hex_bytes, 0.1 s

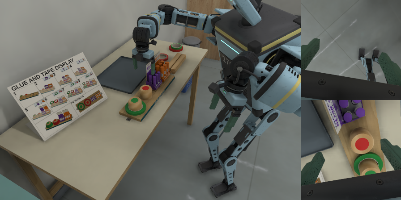R -52 653 1057, 2 100 2, 85 -1 -53, 105. L 231 548 558, -19 98 -6, -18 3 98, 110. Base. Camera 833, -2 64 77, 100 3 0

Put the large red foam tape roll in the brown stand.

9367C77DD7EB7FB81A0C680080080080080080000A800800800
